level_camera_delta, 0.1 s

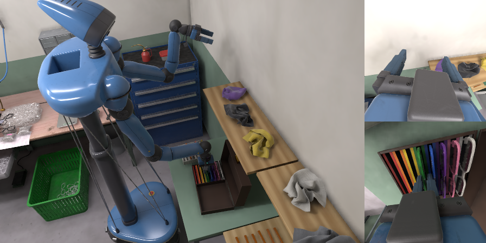R 24 1414 1120, 0 100 0, 99 0 13, 14. L 106 720 1572, 92 37 -9, -9 0 -100, 94. Base. Camera 1463, -6 66 75, 100 9 0

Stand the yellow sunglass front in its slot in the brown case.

R499487500 L500500500 B500500500
